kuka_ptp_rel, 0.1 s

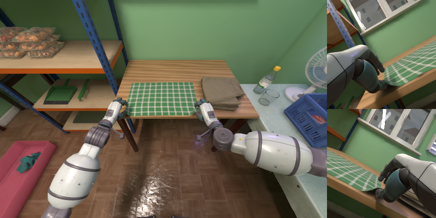R joints 65 64 -80 123 -43 -55 110, 665 -212 811, 69 13 -71, 71 5 70, 27, tips 22 34 153, 30 82 154, 6 82 154. L joints 16 26 -5 121 0 -25 28, 675 247 811, 69 -12 -71, -71 4 -70, 27, tips 21 -34 153, 30 -82 154, 6 -81 155. Torso joints 438. Base. Head 0 52. Camera 212 0 1386, 62 0 -78, 0 -100 0

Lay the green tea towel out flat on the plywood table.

R: PTP_REL {A1 -0.53, A2 0.52, A3 0.02, A4 0.42, A5 -0.58, A6 -0.12, A7 0.39}
R: GRIP(26.8)
L: PTP_REL {A1 -0.84, A2 0.23, A3 0.43, A4 0.51, A5 0.10, A6 0.25, A7 0.08}
L: GRIP(26.5)
